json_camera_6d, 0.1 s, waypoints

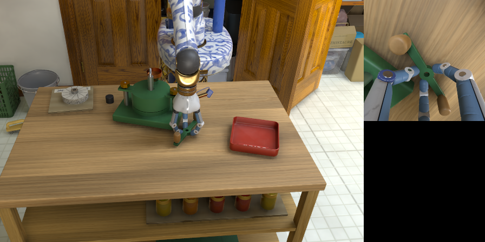R 12 28 1227, -2 81 59, 5 59 -81, 26, tips 0 -19 145, 22 12 146, -16 8 145. Base. Camera 761, 2 -81 -59
{"arm": {"position": [0.012, 0.028, 1.227], "rotation": [0.999, -0.014, 0.052, 0.050, 0.589, -0.807], "gripper": 0.026, "thumb": [0.000, -0.019, 0.145], "index": [0.022, 0.012, 0.146], "middle": [-0.016, 0.008, 0.145]}, "base": [0.000, 0.000, 0.000]}

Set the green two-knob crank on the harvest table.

{"arm": {"position": [0.013, 0.029, 1.227], "rotation": [0.999, -0.018, 0.051, 0.052, 0.591, -0.805], "gripper": 0.048, "thumb": [0.000, -0.034, 0.146], "index": [0.033, 0.018, 0.147], "middle": [-0.029, 0.018, 0.146]}, "base": [0.000, 0.000, 0.001]}
